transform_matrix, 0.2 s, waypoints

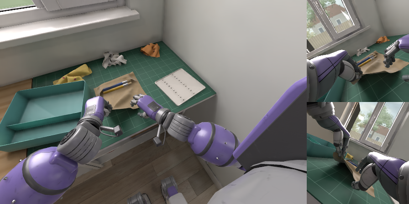R 420 -64 50, 50 33 -80, 79 21 58, 35, tips 15 22 124, 21 72 125, 4 72 125, -13 73 122. L 450 45 79, 37 -19 -91, -92 5 -39, 0, tips 13 -43 124, 22 -50 126, 5 -51 125, -13 -47 122. Base. Head -23 56. Camera 151 -28 500, 51 -22 -83, -40 -92 0
right matrix: -0.362 0.785 0.502 0.420 0.920 0.213 0.330 -0.064 0.153 0.581 -0.799 0.050; gripper: 0.035; thumb: 0.015 0.022 0.124; index: 0.021 0.072 0.125; middle: 0.004 0.072 0.125; ring: -0.013 0.073 0.122
left matrix: -0.116 -0.920 0.375 0.450 -0.981 0.047 -0.190 0.045 0.157 -0.390 -0.907 0.079; gripper: 0.000; thumb: 0.013 -0.043 0.124; index: 0.022 -0.050 0.126; middle: 0.005 -0.051 0.125; ring: -0.013 -0.047 0.122
base: 0.000 0.000 0.000
head: -0.409 0.983

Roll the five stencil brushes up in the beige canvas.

right matrix: -0.361 0.781 0.510 0.419 0.920 0.206 0.334 -0.061 0.156 0.590 -0.793 0.049; middle: 0.004 0.073 0.125; ring: -0.012 0.073 0.122
left matrix: -0.124 -0.913 0.390 0.450 -0.979 0.048 -0.198 0.044 0.162 -0.406 -0.899 0.082; thumb: 0.020 -0.076 0.106; index: 0.018 -0.030 0.116; middle: 0.005 -0.042 0.120
